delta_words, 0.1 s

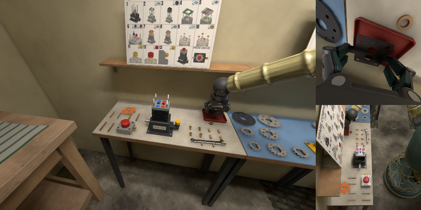R 369 454 609, 26 88 40, -96 21 19, 99. Camera 509, 0 57 82, 100 0 0

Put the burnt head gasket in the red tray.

R right 1 down 14 near 1 close 4
